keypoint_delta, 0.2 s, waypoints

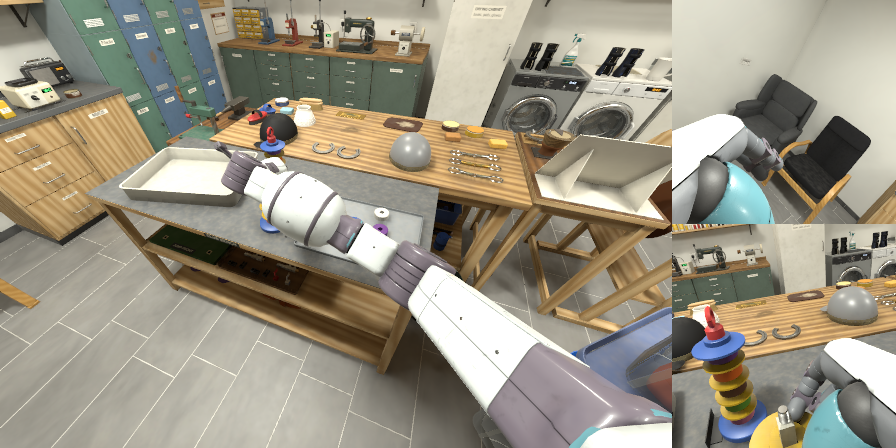R -237 488 695, -42 78 46, 72 -2 70, 17, tips 25 32 133, 25 84 135, 9 55 82. L -508 68 320, -52 52 68, 80 0 61, 119, tips 21 14 152, 30 -130 154, 6 -130 154. Base. Head -2 45. Camera 687, 0 70 71, 100 0 0

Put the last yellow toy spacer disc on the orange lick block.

R500514500503499502497499496t500503499i500497499m500500499 L500500500500500499500500500 B500500500
